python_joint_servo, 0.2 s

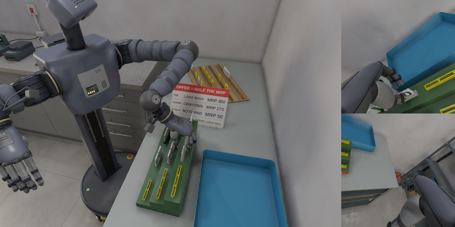R joints 114 94 -80 137 85 -92 52, 370 -360 1154, 0 0 -100, 98 -17 0, 96, tips 15 -12 123, 21 106 124, 4 106 125, -13 107 122, -28 104 102. L joints 102 18 -102 99 61 -95 112, 573 60 1036, 6 3 -100, -85 -52 -7, 16, tips 15 -31 125, 24 -62 126, 7 -62 125, -10 -41 64, -22 -40 58. Torso joints 713. Base. Camera 884 -344 1641, -51 55 -66, 74 67 -1
right.servo_j([1.998, 1.636, -1.389, 2.398, 1.480, -1.613, 0.903])
right.gripper.move(0.096)
right.move_thumb(0.015, -0.012, 0.123)
right.move_index(0.021, 0.106, 0.124)
right.move_middle(0.004, 0.106, 0.125)
right.move_ring(-0.013, 0.107, 0.122)
right.move_little(-0.028, 0.104, 0.102)
left.servo_j([1.773, 0.315, -1.782, 1.723, 1.071, -1.658, 1.953])
left.gripper.move(0.016)
left.move_thumb(0.015, -0.031, 0.125)
left.move_index(0.024, -0.062, 0.126)
left.move_middle(0.007, -0.062, 0.125)
left.move_ring(-0.010, -0.041, 0.064)
left.move_little(-0.022, -0.040, 0.058)
torso.move(0.713)
base.move(0.000, 0.000, 0.000)

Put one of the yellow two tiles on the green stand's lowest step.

right.servo_j([2.000, 1.632, -1.387, 2.397, 1.482, -1.617, 0.905])
left.servo_j([1.861, 0.364, -1.742, 1.747, 1.158, -1.705, 1.908])
left.move_thumb(0.014, -0.032, 0.125)
left.move_ring(-0.010, -0.041, 0.065)
left.move_little(-0.021, -0.040, 0.059)
